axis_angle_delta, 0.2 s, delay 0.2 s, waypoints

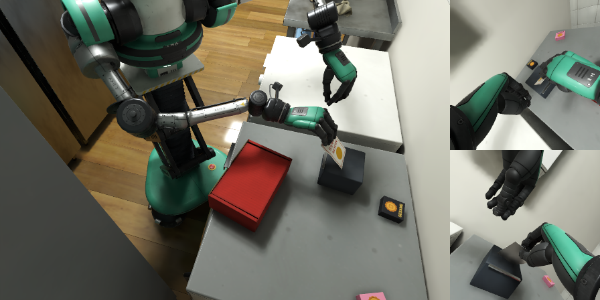R 611 220 156, 60 40 -69, 58 38 72, 0, tips 15 41 123, 20 53 125, 4 52 126, -12 49 121, -28 50 109. L 538 283 206, 4 -8 -100, -99 -17 -2, 0, tips 15 -44 124, 22 -54 126, 4 -50 126, -13 -51 122, -28 -53 110. Base. Camera 846 -299 720, -50 35 -79, 57 82 0

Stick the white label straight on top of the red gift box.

right position: -1.7 -6.1 4.0; thumb: 0.1 0.7 -0.2; index: 0.0 -0.6 -0.3; middle: 0.0 -0.4 -0.2; ring: 0.0 -0.1 0.0; little: 0.0 0.0 0.0
left position: 0.0 0.0 0.0; thumb: 0.0 -0.2 -0.1; index: 0.0 0.2 -0.1; middle: -0.1 0.0 0.0; ring: 0.0 -0.1 0.0; little: 0.0 0.0 0.0
base: 0.0 0.0 0.0
